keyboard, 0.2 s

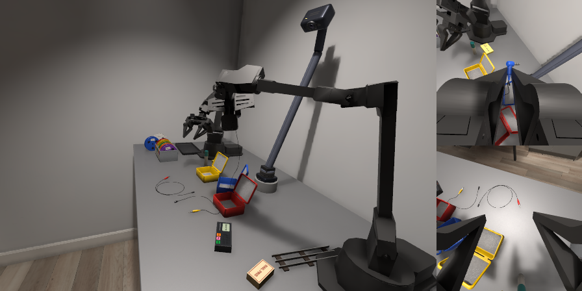R -116 226 911, -36 73 -58, -79 9 61, 66. L 67 97 735, 25 59 77, 97 -19 -17, 5. Camera 408, 2 27 96, 100 -7 0

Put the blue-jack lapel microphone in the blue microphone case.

R> a1 w1 i1 l3 L> a3 f19 w27 x5
